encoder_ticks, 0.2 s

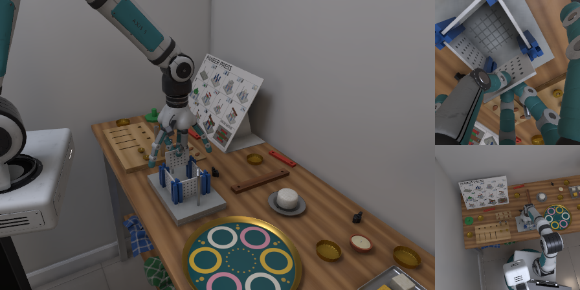R joints -20 12 125 3 44 -89, 447 149 951, -2 3 -100, -28 96 3, 2, tips 0 -7 146, 89 -29 145, 6 8 147, -6 8 147, -89 -29 145. Torso joints 665. Base. Camera 340 -638 1416, 24 84 -49, 96 -26 3
1824,2181,3469,2082,2549,1038,2,0,-7,146,89,-29,145,6,8,147,-6,8,147,-89,-29,145,665,0,0,2048

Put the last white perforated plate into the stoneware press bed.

1824,2207,3475,2084,2517,1036,0,-1,2,140,89,-29,145,-3,-4,139,2,-1,140,-89,-29,146,665,0,0,2048
